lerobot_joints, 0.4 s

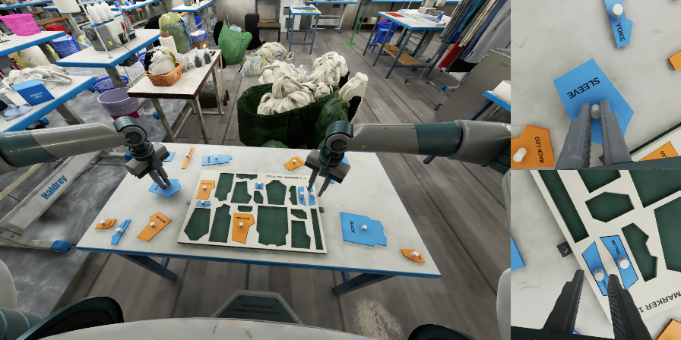R joints 89 42 -105 114 -98 76 -72, 540 -199 60, 0 0 -100, 57 82 0, 32. L joints 85 65 -101 111 82 -76 112, 532 396 54, 1 0 -100, 90 -43 1, 13. Torso joints 705. Base. Head 4 49. Camera 134 6 627, 66 4 -75, 7 -100 0
{"right_j1.pos": 88.7, "right_j2.pos": 42.0, "right_j3.pos": -104.7, "right_j4.pos": 114.2, "right_j5.pos": -97.8, "right_j6.pos": 76.0, "right_j7.pos": -72.2, "right_grip.pos": 25, "left_j1.pos": 85.2, "left_j2.pos": 64.8, "left_j3.pos": -100.7, "left_j4.pos": 110.8, "left_j5.pos": 82.3, "left_j6.pos": -76.3, "left_j7.pos": 111.6, "left_grip.pos": 10, "t1.pos": 705.0, "forward.pos": 0.0, "left.pos": 0.0, "turn_left.pos": 0.0, "pan.pos": 3.8, "tilt.pos": 48.7}

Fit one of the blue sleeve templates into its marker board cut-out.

{"right_j1.pos": 90.0, "right_j2.pos": 51.7, "right_j3.pos": -105.1, "right_j4.pos": 122.5, "right_j5.pos": -98.6, "right_j6.pos": 77.0, "right_j7.pos": -73.6, "right_grip.pos": 25, "left_j1.pos": 87.3, "left_j2.pos": 63.5, "left_j3.pos": -100.7, "left_j4.pos": 122.5, "left_j5.pos": 81.8, "left_j6.pos": -79.6, "left_j7.pos": 94.9, "left_grip.pos": 0, "t1.pos": 704.6, "forward.pos": 0.1, "left.pos": -0.1, "turn_left.pos": 0.0, "pan.pos": 3.7, "tilt.pos": 48.7}
